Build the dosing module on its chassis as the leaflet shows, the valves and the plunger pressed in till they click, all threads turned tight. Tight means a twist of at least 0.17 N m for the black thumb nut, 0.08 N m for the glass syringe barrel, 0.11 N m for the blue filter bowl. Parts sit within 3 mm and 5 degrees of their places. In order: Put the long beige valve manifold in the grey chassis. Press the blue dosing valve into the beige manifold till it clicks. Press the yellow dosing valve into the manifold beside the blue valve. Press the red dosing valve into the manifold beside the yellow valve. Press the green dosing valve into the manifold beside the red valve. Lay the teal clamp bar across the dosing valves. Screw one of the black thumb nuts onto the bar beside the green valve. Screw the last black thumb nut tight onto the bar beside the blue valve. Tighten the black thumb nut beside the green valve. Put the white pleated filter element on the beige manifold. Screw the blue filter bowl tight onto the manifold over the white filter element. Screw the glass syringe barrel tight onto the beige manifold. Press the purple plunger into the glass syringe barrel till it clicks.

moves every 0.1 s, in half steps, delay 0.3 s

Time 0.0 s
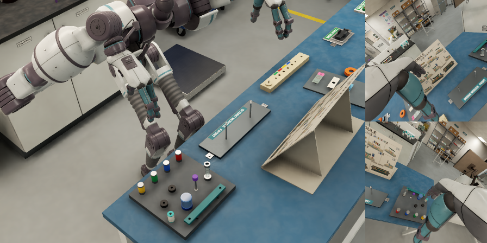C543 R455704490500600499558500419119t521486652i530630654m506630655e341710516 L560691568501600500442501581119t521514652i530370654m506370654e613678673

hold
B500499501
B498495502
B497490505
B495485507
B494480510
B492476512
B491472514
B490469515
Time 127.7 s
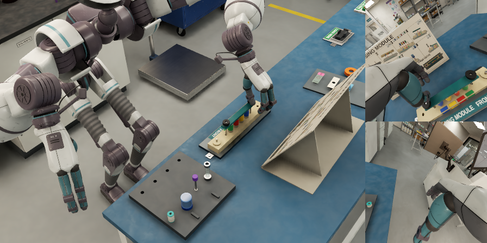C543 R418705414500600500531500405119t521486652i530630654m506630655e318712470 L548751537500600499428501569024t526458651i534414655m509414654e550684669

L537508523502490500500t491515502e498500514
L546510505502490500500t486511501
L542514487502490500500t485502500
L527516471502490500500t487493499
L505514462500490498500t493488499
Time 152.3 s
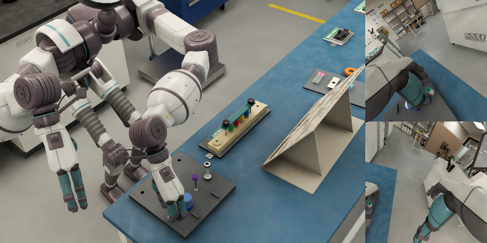C543 R419704414500600500531500405119t521486652i530630654m506630655e318712470 L474761430500600500442500582034t522469653i534415654m509415654e501707560

L500504500i500504500m500505500
Lt500497500i500504500m500505500
Li500504500m500505500
Lt500497500i500504500m500505500
Lt500497500i500504500m500505500
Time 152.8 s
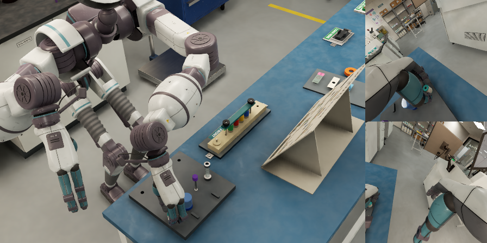C543 R419704414500600500531500405119t521486652i530630654m506630655e318712470 L474764430500600500442500582025t522465653i534419654m509421654e502709560

Lt499497500i500504500m500505500
Lt499497500i500504500m500505500
Lt500497500i500504500m500505500
Lt500499500i500505500m500505500
Lt500501500i500505500m500500499
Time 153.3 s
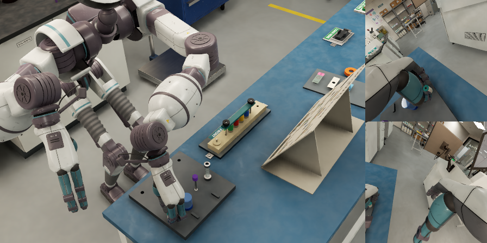C543 R419704414500600500531500405119t521486652i530630654m506630655e318712470 L474764430500600500442500582014t522461653i534426654m509429655e502709560

Lt500498500i499500500m500502499
Lt501491498i499501499m500504498
L500498500t501486496i499503498m499506498
L500486502i499505498
L502468504t501488497i499506498m499506497
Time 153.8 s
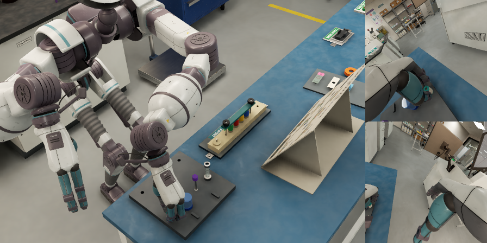C543 R419704414500600500531500405119t521486652i530630654m506630655e318712470 L474764430500600500442500582011t521462653i534429655m509431654e502709560

L508448516t500490497
L517436533e529460525
L528434557m500506498e551454544
L540440577500498500500t501488497e568460562
L547452591t501487496i499507498m500507497e578472574
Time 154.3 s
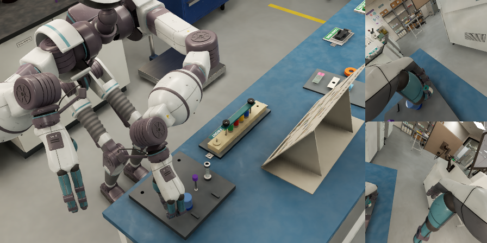C543 R419704414500600500531500405119t521486652i530630654m506630655e318712470 L475755433500600500442500582008t522459653i534429654m509432654e505704562

L551466600502498500500t501485496e580480582
L553476604t501484495i499508497m499508496e577486586
L553486606e573488590
L553488606502498500500i498508497e569490594
L553494608e565494598
